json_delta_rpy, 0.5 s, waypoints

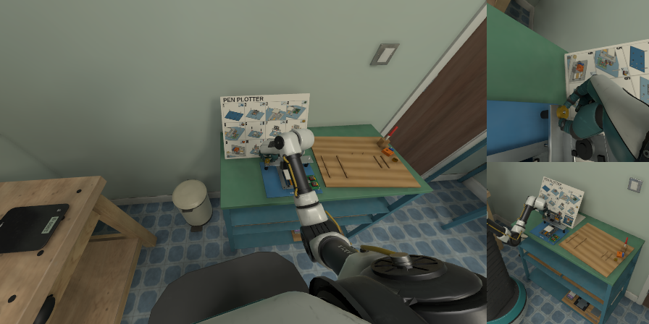R 540 -266 77, 19 -16 -97, 65 76 0, 8, tips 12 31 124, 16 64 126, 6 45 74, -10 41 66, -21 40 60. Base. Head -15 48. Camera 83 -24 655, 62 -17 -76, -26 -97 1

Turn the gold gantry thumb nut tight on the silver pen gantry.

{"arm": {"position": {"x": -0.4, "y": 0.6, "z": 0.6}, "rotation": {"roll": 0.1, "pitch": 0.0, "yaw": 0.0}, "grip": 0.18, "thumb": {"thumb_x": -3.6, "thumb_y": -5.1, "thumb_z": 0.0}, "index": {"index_x": 5.1, "index_y": 3.8, "index_z": 0.1}, "middle": {"middle_x": 0.0, "middle_y": -1.0, "middle_z": -1.0}, "little": {"little_x": -0.7, "little_y": 0.0, "little_z": -0.8}}, "base": {"forward": 0.0, "left": 0.1, "turn_left": 0.0}}
